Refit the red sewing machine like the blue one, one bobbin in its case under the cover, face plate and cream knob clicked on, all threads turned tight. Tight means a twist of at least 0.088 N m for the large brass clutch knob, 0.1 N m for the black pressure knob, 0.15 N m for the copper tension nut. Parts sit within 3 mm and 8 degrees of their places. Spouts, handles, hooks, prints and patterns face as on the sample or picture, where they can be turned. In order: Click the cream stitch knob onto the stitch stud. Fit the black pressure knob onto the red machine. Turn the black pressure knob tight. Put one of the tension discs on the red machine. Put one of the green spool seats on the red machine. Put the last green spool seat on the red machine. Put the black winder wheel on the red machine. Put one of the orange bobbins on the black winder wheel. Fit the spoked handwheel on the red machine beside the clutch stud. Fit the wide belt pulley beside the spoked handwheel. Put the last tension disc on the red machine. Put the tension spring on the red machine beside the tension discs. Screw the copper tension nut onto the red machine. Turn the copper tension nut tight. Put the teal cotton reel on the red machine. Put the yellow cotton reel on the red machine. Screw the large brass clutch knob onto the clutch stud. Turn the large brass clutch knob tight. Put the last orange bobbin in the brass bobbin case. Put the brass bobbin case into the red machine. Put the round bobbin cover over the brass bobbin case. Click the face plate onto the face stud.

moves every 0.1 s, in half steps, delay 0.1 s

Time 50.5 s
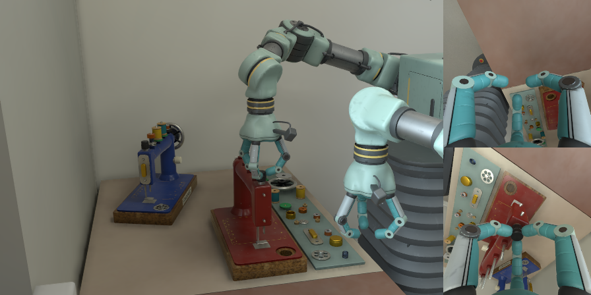C516 R518594514500600500401500486019t500483633i515509633m485509632e546524578 L563606460500600500408500462033t500524633i521488632m479488632e605553404

R502498504500636500500t500507495i490495492m509494493
R503498503500638500500t500513492i483491486m516490487
R504496504500638500500t500513491i482491485m517490486
R503496503499638501500
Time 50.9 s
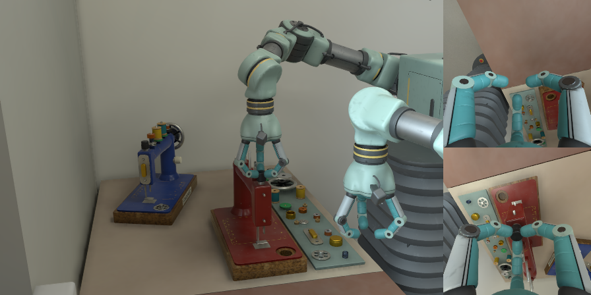C516 R518594514500600501423500564016t500483632i514507632m487508632e546524578 L563606460500600500408500462033t500524633i521488632m479488632e604553404

R503496503499640501500
R503496503499640501500
R503496503499640501500
R503496503499640501500
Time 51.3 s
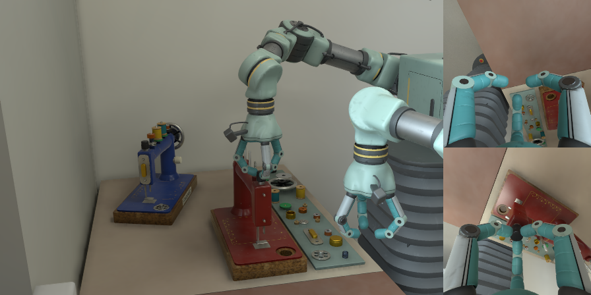C516 R518594514500600500497500600016t500483632i514507632m487508632e546524578 L563606460500600500408500462033t500524633i521488632m479488632e605553404

R503496503499640501500
R503496503500640500500
R501496501500638500500
R501496501500638500500
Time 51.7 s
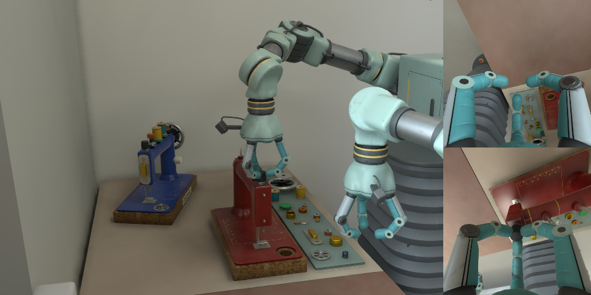C516 R518594514500600500573500568016t500483632i514507632m487508632e546524578 L563606460500600500408500462033t500524633i521488632m479488632e605553404

R501496501499640501500
R501496501499640501500
R501496501499640501500
R501496501500638500500
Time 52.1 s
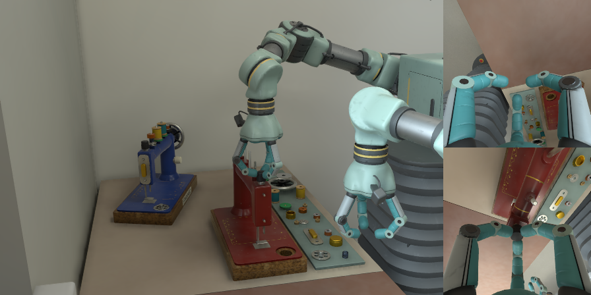C516 R518594514500600500600500501016t500483632i514507632m487509632e546524578 L563606460500600500408500462033t500524633i521488632m479488632e605553404

R501496501500640500500
R501496501500640500500
R500496503500640500500
R500496503500638500500
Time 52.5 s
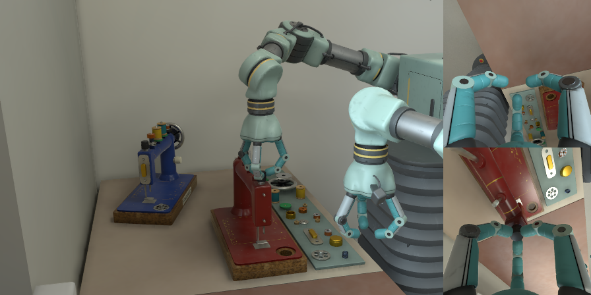C516 R518594513500600500558500419016t500483632i514507632m487509632e546524578 L563606460500600500408500462033t500524633i521488632m479488632e605553404

R502496504500638500500
R502496504500640500500
R502496504499632501500
R502496504499594501500
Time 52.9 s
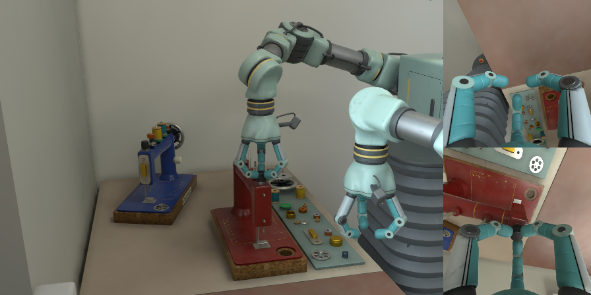C516 R518595514500600500489500401016t500483632i514507632m487509632e546524578 L563606460500600500408500462033t500524633i521488632m479488632e605553404

Rt500513491i482492486
hold
hold
hold
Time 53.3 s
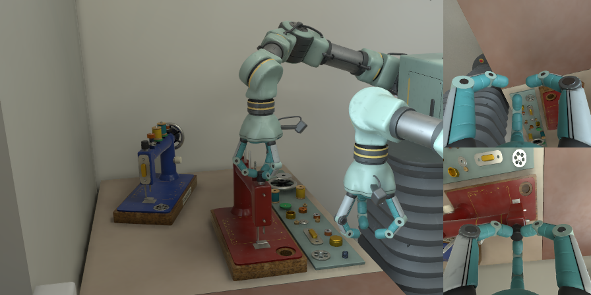C516 R518595514499600500450500413016t500483632i514507632m487509632e546524578 L563606460500600500408500462033t500524633i521488632m479488632e604553404

Rt500507496i490496494m509494494
R503496503500498500500t500499500i499500500m501500500
Rt500498500i501501500m499501500
R503496503500490500500t500497500i502501500m497501500
R503498503500450500500t500496500i503502500m496502500
R503498503500406500500
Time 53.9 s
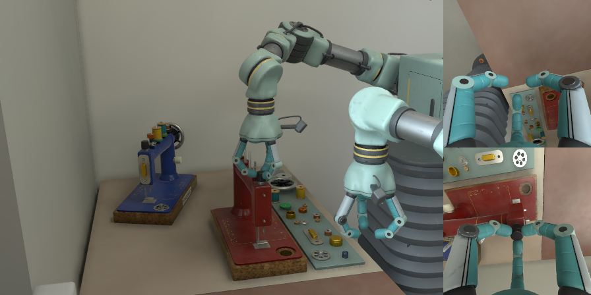C516 R518594514499600500451500413020t500481632i516508633m486510632e546524578 L563606460500600500408500462033t500524633i521488632m479488632e604553404

R503498503501374499500
R503498503501364499500i502501500m498501500
R504498501501362499500i501501500
R504498501500360500500i501501500
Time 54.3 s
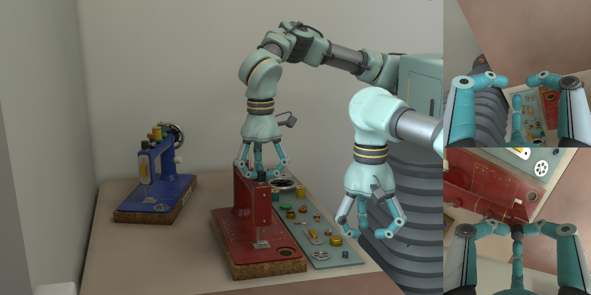C516 R518594514499600500503500400026t500478632i518509633m483511633e546524578 L563606460500600500408500462033t500524633i521488632m479488632e604553404

R503498503500360500500m499500500
R503496503500360500500i500501500
R502496504500362500500
R503496503500362500500
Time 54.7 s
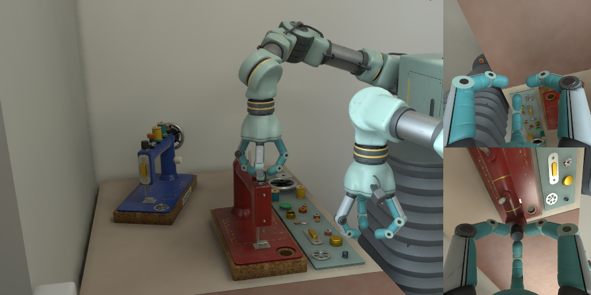C516 R518594514500600500577500437028t500478632i519510633m481511632e546524578 L563606460500600500408500462033t500524633i521488632m479488632e605553404

R503498503500362500500
R503498503500362500500
R503498503500362500500
R502498504500362500500
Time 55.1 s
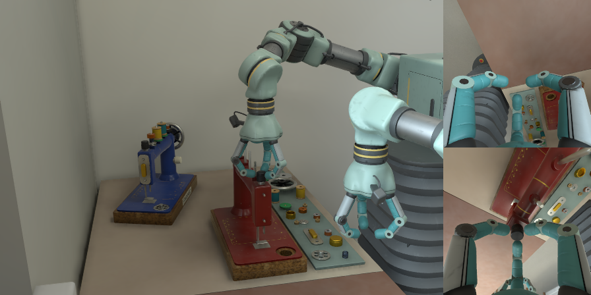C516 R518594514500600500599500515028t500478632i519511633m481511633e546524578 L563606460500600500408500462033t500524633i521488632m479488632e605553404

R503498506500362500500
R503498506500360500500
R503498503500360500500
R503496503500360500500
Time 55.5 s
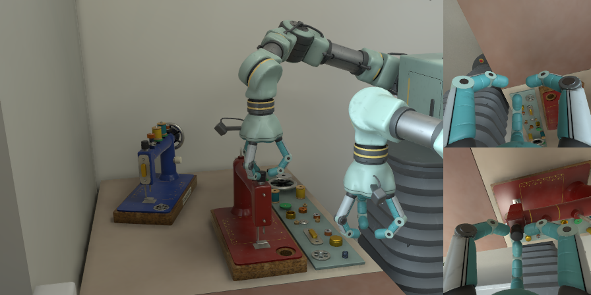C516 R518594514500600500555500584028t500478632i519511633m481511633e546524578 L563606460500600500408500462033t500524633i521488632m479488632e605553404

R501496501500362500500
R502496504500362500500
R502498504500362500500
R502498504500362500500
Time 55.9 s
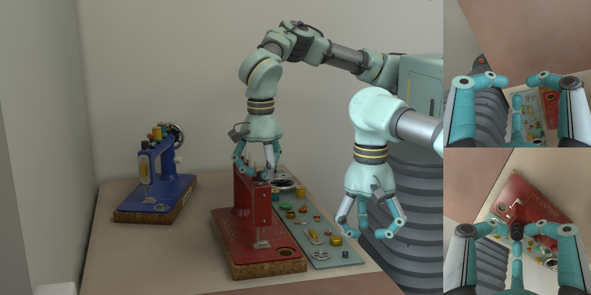C516 R518594514500600500463500593028t500478632i519511633m481511633e546524578 L563606460500600500408500462033t500524633i521488632m479488632e605553404

R501498501500362500500
R501498501500362500500t500504501i496498500m503498500
R501498501500362500500t500505501i495497500m504497500
R503498503500376500500m504497500
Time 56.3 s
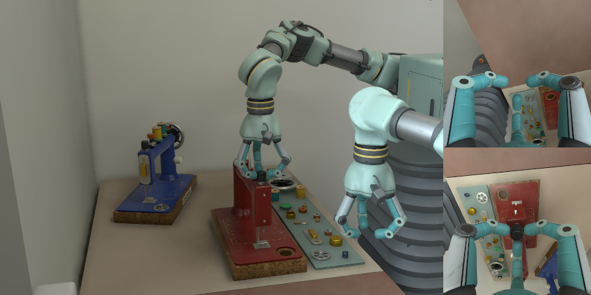C516 R518594514500600500410500544028t500478632i519511633m481511633e546524578 L563606460500600500408500462033t500524633i521488632m479488632e605553404

R503498503500454500500t500504500i495497500m504497500
R503498503500546500500t500499499i498498499m504497500
R502498504500616500500t500500499i499499499m501500500
R503498503500638500500t500505496i492495494m507496495
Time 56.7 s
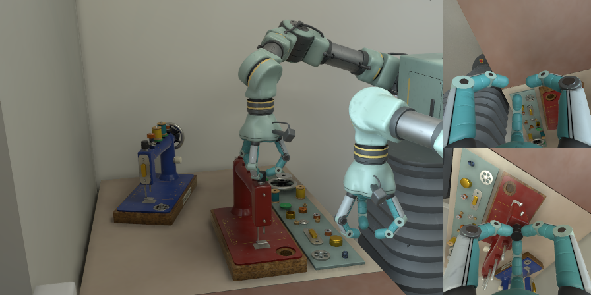C516 R518594514500600500400500497018t500482633i514508634m486508633e546524578 L563606460500600500408500461033t500524633i521488632m479488632e605553404

R504498504500640500500t500512493i484492488m513492489
R504498504499640501500t500515491i480490484m517489485
R504496504499640501500
R504496504499642501500
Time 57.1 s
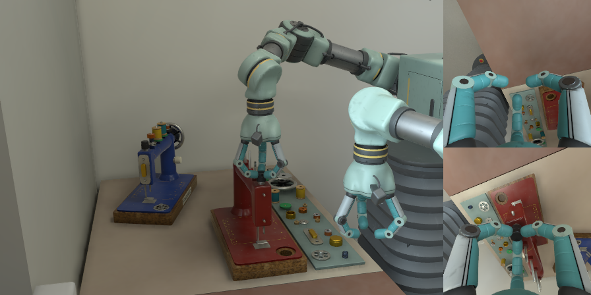C516 R518595514500600500431500573016t500483632i513508632m487508632e546524578 L563606460500600500408500462033t500524633i521488632m479488632e604553404

R503496503500642500500t500513491
R503496503500642500500
R504496501500640500500
R504496501499640501500
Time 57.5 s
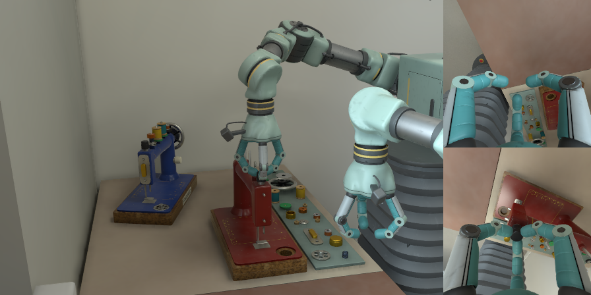C516 R518595514500600500510500599016t500483632i513508633m487508632e546524578 L563606460500600500408500462033t500524633i521488632m479488632e605553404

R504496501499640501500
R504496501500640500500
R503496500500640500500
R501496501500642500500
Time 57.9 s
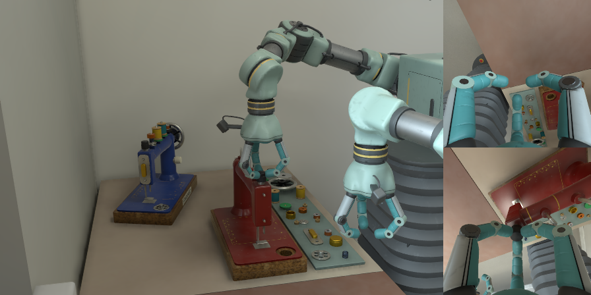C516 R518595514499600500582501558016t500483632i513508633m487508632e546524578 L563606460500600500408500462033t500524633i521488632m479488632e605553404

R501496501499642501500
R501496501499642501500
R501496501499640501500
R501496501499640499500
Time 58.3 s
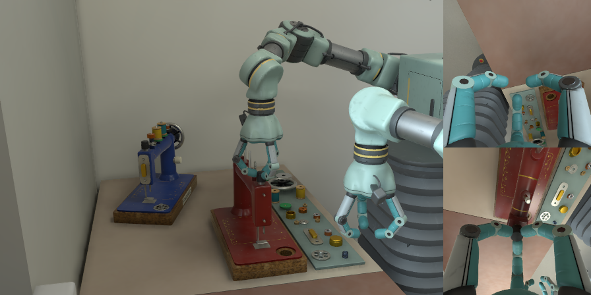C516 R518595514499600500597501476016t500483632i513508633m487508632e546524578 L563606460500600500408500462033t500524633i521488632m479488632e605553404

R501496501499640499500
R500496503499634499500
R500496503499594501500i480491484m515487486
R502496504499548501500
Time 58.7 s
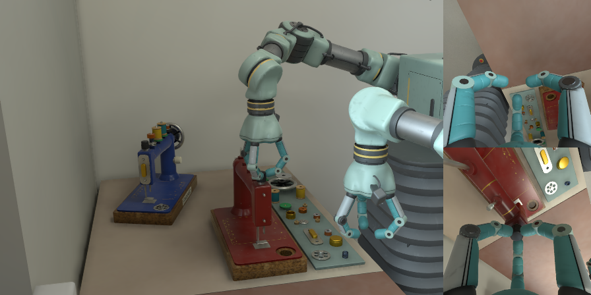C516 R518595513500600500547500412016t500483632i515505633m488510632e546524578 L563606460500600500408500461033t500524633i521488632m479488632e605553404

Ri477495484m513484486
hold
Ri476497483m512482485
Rt500510494i483494488m511489489
R503496503500492500500t500503498i493499497m503495497
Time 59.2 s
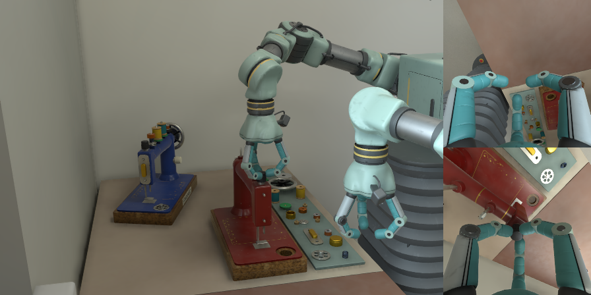C516 R518595513500600500528500404016t500483632i516504633m490511632e546524578 L563606460500600500408500462033t500524633i521488632m479488632e605553404

R503496503500484500500t500499500i501500500m499500500
Rt500498500i502501500m498501500
R503494503t500499500i501500500m499500500
R503478503t500499500i501500500m499500500
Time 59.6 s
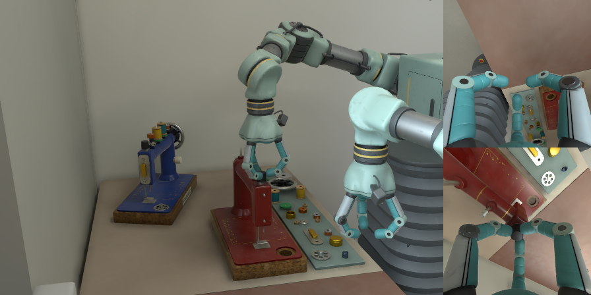C516 R518595514500600500534500406019t500482633i517504633m489512632e546524578 L563606460500600500408500462033t500524633i521488632m479488632e604553404

R503456508501496501500t500494500i505504500m494503500
R505426529500486500500t500491500i506507500m488503500
R508412559500472500500t500493500i505507500m490502500
R513430601500456500500t500497500i502505500m494500500
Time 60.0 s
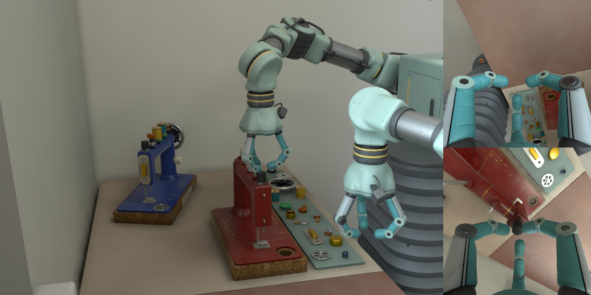C516 R518590514500600500536501407026t500478633i520506633m486513632e547521579 L562606460500600500408500462033t500524633i521488632m479488632e604553404

R516462637500442500500m498499500
R516492656500436500500
R517502662500432500500i500501499
R517508659501432499500
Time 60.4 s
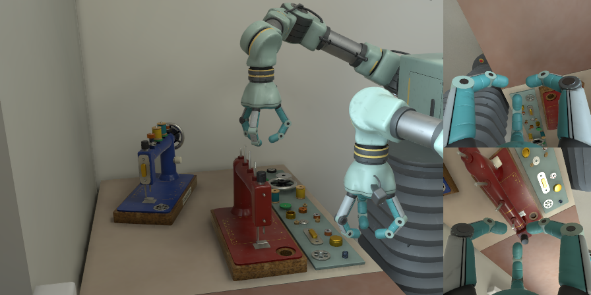C516 R520580535499600500564500423037t500473633i523512633m477514632e549513600 L563606460500600500408500462033t500524633i521488632m479488632e604553404

R518512658501432499500i500501500
R518520655501434499500
R518530655500434500500
R516540654501436501500
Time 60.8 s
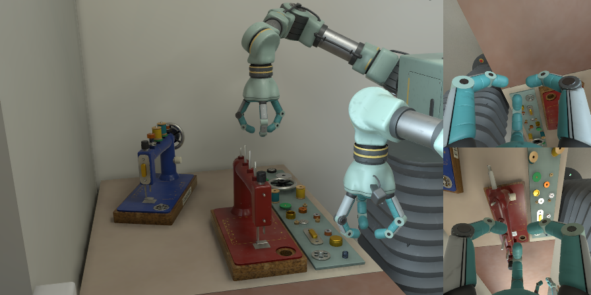C516 R523582563500600500589500455037t500473633i523513633m477514632e554514626 L563606460500600500408500461033t500524633i521488632m479488632e605553404

R516550651501436501500
R515560647503438500500
R515568644501440499500
R514576638501442499500
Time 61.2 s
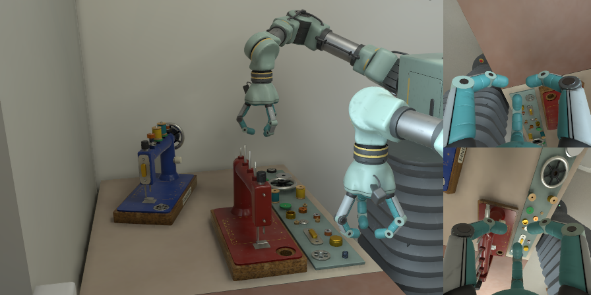C516 R526589586499600500599501488037t500473633i523513633m477514632e564520649 L563606460500600500408500461033t500524633i521488632m479488632e605553404

R516582634500442500500
R514588630501444501500
R514590627501446501500e557574571
R514594624503446500500e554584563
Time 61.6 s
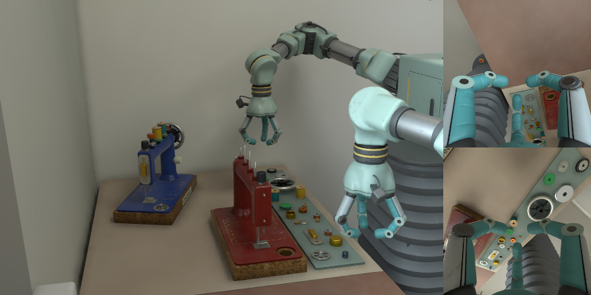C516 R528605614500600499596501528037t500473633i523513633m477514632e575530665 L563606461500600500408500462033t500524633i521488632m479488632e605553404

R514596624503446500500e556588557
R514596624501448501500
R512596623500448500500
R513590616500450500500e547550529
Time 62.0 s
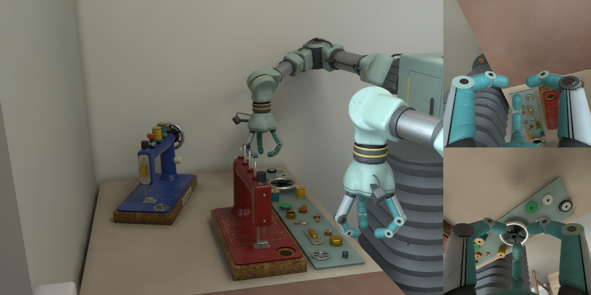C516 R531623636500600500582500557037t500473633i523513633m477514632e586545676 L563606461500600500408500462033t500524633i521488632m479488632e605553404

R511586603501454501500
R509572570501470501500
R504556537501484501500
R502532510
